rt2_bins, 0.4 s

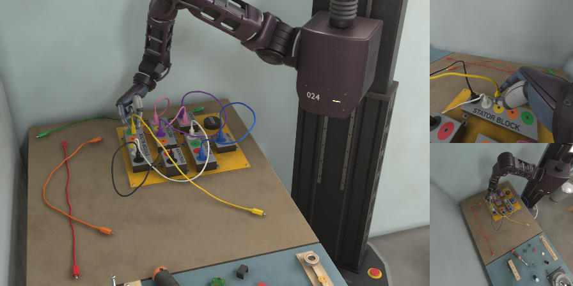R 349 -449 85, 45 46 -77, 70 -71 -1, 1, tips 12 30 105, 13 49 106, 6 38 53, -9 36 47, -19 36 43. Base. Camera 1316 340 829, -73 -41 -55, -48 88 -1

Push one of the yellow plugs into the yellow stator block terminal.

0 128 127 113 130 129 128 255 128 126 129 128 130 129 128 128 130 128 127 130 128 128 128 128 128 128
